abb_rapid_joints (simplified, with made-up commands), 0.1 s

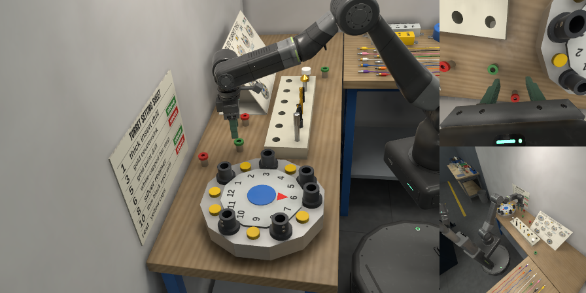R joints 9 48 57 0 76 1, 663 -164 138, -1 0 -100, 19 98 0, 53. Torso joints 454. Base. Camera 781 919 895, -5 -80 -60, -98 16 -13
MoveAbsJ [9.3,47.7,56.7,0.2,75.8,1.4], v10, fine, tool0;
g_MoveTo 53.2;
Set_torso [454.3];
Set_base [0.0,0.0,0.0];

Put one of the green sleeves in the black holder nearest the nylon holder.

MoveAbsJ [13.1,49.1,57.8,0.1,73.1,4.8], v300, fine, tool0;
Set_base [0.1,0.0,0.0];
